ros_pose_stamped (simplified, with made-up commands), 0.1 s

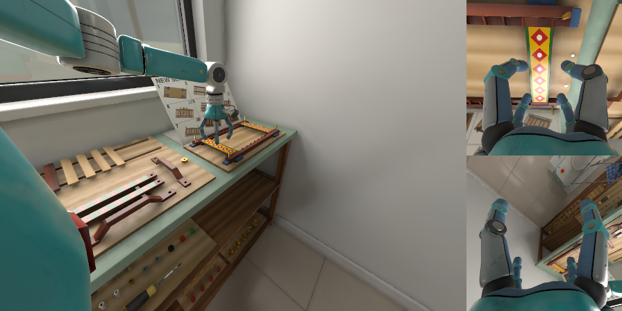R 445 -61 394, 0 0 -100, 0 100 0, 126, tips 0 -73 123, 72 0 123, 0 72 123, -72 0 123. L 509 471 76, 0 1 -100, -69 -73 0, 71, tips 0 42 123, 42 0 123, 0 -42 123, -42 0 123. Base. Head 42 32. Camera 143 60 331, 63 57 -53, 67 -74 0
right_pose: {position: {x: 0.4447, y: -0.0614, z: 0.3940}, orientation: {x: 0.000, y: -1.000, z: 0.000, w: 0.001}}
right_gripper: {position: 0.1261}
right_thumb: {thumb_x: 0.0000, thumb_y: -0.0726, thumb_z: 0.1232}
right_index: {index_x: 0.0724, index_y: 0.0000, index_z: 0.1233}
right_middle: {middle_x: 0.0000, middle_y: 0.0724, middle_z: 0.1233}
right_ring: {ring_x: -0.0724, ring_y: 0.0000, ring_z: 0.1233}
left_pose: {position: {x: 0.5087, y: 0.4711, z: 0.0762}, orientation: {x: -0.930, y: 0.369, z: 0.003, w: 0.002}}
left_gripper: {position: 0.0705}
left_thumb: {thumb_x: 0.0000, thumb_y: 0.0422, thumb_z: 0.1231}
left_index: {index_x: 0.0416, index_y: 0.0000, index_z: 0.1232}
left_middle: {middle_x: 0.0000, middle_y: -0.0418, middle_z: 0.1228}
left_ring: {ring_x: -0.0418, ring_y: 0.0000, ring_z: 0.1229}
base: {forward: 0.0000, left: 0.0000, turn_left: 0.000}
head: {pan: 0.731, tilt: 0.556}

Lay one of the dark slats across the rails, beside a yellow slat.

right_pose: {position: {x: 0.4444, y: -0.0611, z: 0.3941}, orientation: {x: 0.000, y: -1.000, z: 0.000, w: 0.000}}
left_pose: {position: {x: 0.4856, y: 0.5065, z: 0.0845}, orientation: {x: -0.937, y: 0.349, z: 0.004, w: 0.002}}
left_gripper: {position: 0.0714}
left_thumb: {thumb_x: 0.0000, thumb_y: 0.0423, thumb_z: 0.1229}
left_index: {index_x: 0.0421, index_y: 0.0000, index_z: 0.1231}
left_middle: {middle_x: 0.0000, middle_y: -0.0425, middle_z: 0.1228}
left_ring: {ring_x: -0.0416, ring_y: 0.0000, ring_z: 0.1230}
base: {forward: -0.0001, left: 0.0000, turn_left: 0.000}
